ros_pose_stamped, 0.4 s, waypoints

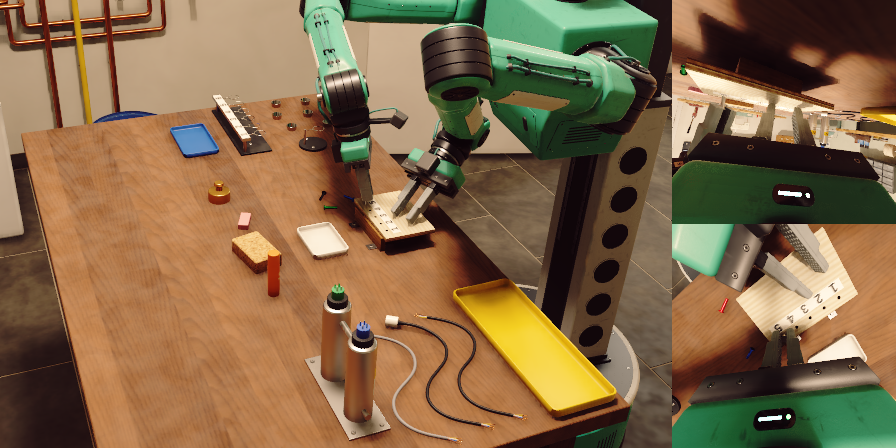R 489 125 865, -22 12 -97, 35 94 4, 9. L 437 194 853, 71 41 -58, -50 86 0, 26. Camera 984 1501 1713, -25 -81 -53, -96 28 4
right_pose: {position: {x: 0.4895, y: 0.1253, z: 0.8651}, orientation: {x: -0.172, y: -0.977, z: -0.041, w: 0.120}}
right_gripper: {position: 0.0088}
left_pose: {position: {x: 0.4366, y: 0.1941, z: 0.8526}, orientation: {x: -0.230, y: 0.857, z: 0.122, w: 0.444}}
left_gripper: {position: 0.0256}

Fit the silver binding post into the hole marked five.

right_pose: {position: {x: 0.4890, y: 0.1251, z: 0.8518}, orientation: {x: -0.172, y: -0.977, z: -0.040, w: 0.121}}
right_gripper: {position: 0.0040}
left_pose: {position: {x: 0.4367, y: 0.1945, z: 0.8489}, orientation: {x: -0.231, y: 0.860, z: 0.123, w: 0.439}}
